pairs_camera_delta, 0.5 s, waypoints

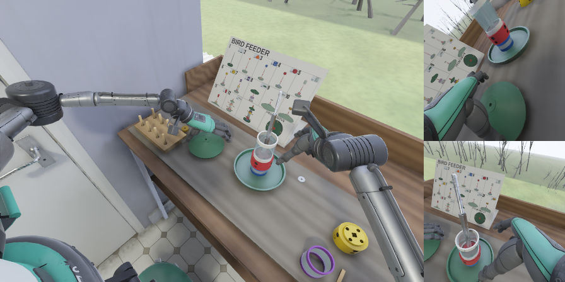R 208 19 526, -34 36 87, 67 -56 49, 95, tips 15 -9 124, 24 102 126, 6 101 125, -10 41 64, -22 40 56. L -22 6 753, 3 63 77, -100 5 1, 96, tips 15 36 106, 21 -129 107, 4 -131 108, -13 -130 104, -31 -125 83. Base. Camera 1538, -1 -67 -74

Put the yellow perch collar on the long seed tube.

R: position x=+115 y=+151 z=-33 rotation rx=-0.8 ry=-14.1 rz=-15.7 grip=-1 thumb thumb_x=+0 thumb_y=+0 thumb_z=+1 index index_x=+0 index_y=+0 index_z=+0 middle middle_x=+0 middle_y=+0 middle_z=+0 ring ring_x=+0 ring_y=+0 ring_z=+2 little little_x=+1 little_y=+0 little_z=+3 | L: position x=+0 y=+0 z=+0 thumb thumb_x=+1 thumb_y=+0 thumb_z=+1 index index_x=+0 index_y=+0 index_z=+0 middle middle_x=+0 middle_y=+0 middle_z=+0 ring ring_x=+0 ring_y=+0 ring_z=+0 little little_x=+0 little_y=+0 little_z=+0 | base forward=+0 left=+0 turn_left=+0.0
